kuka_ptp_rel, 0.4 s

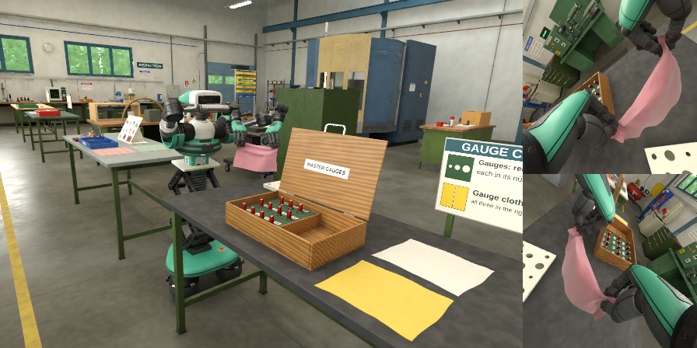R joints 131 21 -97 99 -96 91 -89, 499 6 276, 0 0 -100, 97 -25 0, 0, tips 16 33 124, 21 47 125, 6 44 124, -13 47 122, -27 49 109. L joints 118 24 -94 51 121 -75 -51, 646 104 279, 14 9 -99, -24 97 5, 0, tips 14 -38 122, 21 -44 123, 3 -46 125, -13 -47 122, -28 -49 110. Torso joints 227. Base. Camera 1954 -1069 573, -74 62 -25, 64 77 3

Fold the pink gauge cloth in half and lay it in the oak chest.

R: PTP_REL {A1 -0.02, A2 -0.31, A3 -0.01, A4 -0.26, A5 0.01, A6 0.04, A7 0.00}
L: PTP_REL {A1 -0.06, A2 0.15, A3 0.04, A4 -0.02, A5 0.05, A6 -0.03, A7 -0.15}
SET_base({forward -5.4, left -54.2, turn_left -0.06})
